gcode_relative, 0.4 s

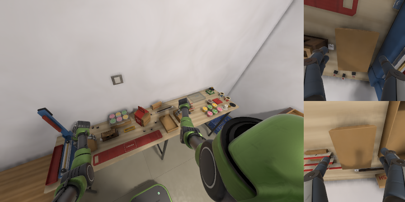R 610 -601 918, 20 0 -98, 0 100 0, 123, tips 0 -70 146, 12 70 147, -12 70 147. L 660 332 917, 9 1 -100, -11 99 0, 124, tips 0 71 146, 12 -71 147, -12 -71 147. Base. Camera 110 -34 1762, 65 -28 -70, -39 -92 0

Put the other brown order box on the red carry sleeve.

T1 G91 G1 X4.4 Y0.1 Z-29.9 A-0.1 B-0.2 C-0.3 S110.2
T1 M100 (thumb) 0.0 7.1 1.9
T1 M100 (index) 0.0 -6.8 1.6
T1 M100 (middle) 0.0 -6.8 1.6
T2 G91 G1 X7.5 Y1.6 Z-28.8 A0.0 B0.0 C0.0 S109.5
T2 M100 (thumb) 0.0 -7.6 1.4
T2 M100 (index) 0.0 6.9 1.2
T2 M100 (middle) 0.0 6.9 1.2
